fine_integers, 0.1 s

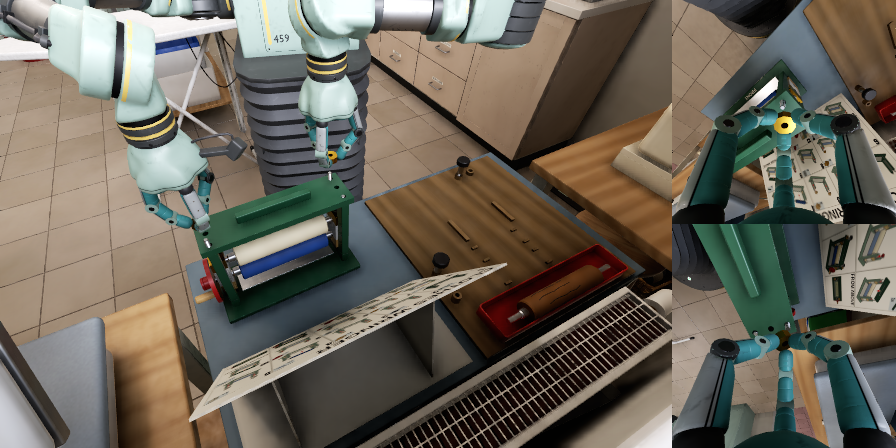R 562 -197 988, -1 0 -100, 89 -46 -1, 13, tips 0 -15 144, 12 8 145, -11 9 145. L 434 25 984, 1 0 -100, -14 99 0, 19, tips 0 18 145, 14 -8 144, -15 -9 145. Base. Camera 938 -23 1369, -66 7 -75, 13 99 -2
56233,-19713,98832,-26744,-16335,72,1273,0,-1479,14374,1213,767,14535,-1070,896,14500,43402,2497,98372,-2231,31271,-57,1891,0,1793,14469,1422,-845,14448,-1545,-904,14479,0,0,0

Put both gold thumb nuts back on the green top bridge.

56781,-19359,98414,-25534,-18309,-49,0,0,-398,13887,-387,-240,13455,391,-231,13475,43392,2475,98404,-2212,31270,-46,403,0,518,13869,-244,-85,13546,169,112,13486,1,-5,1
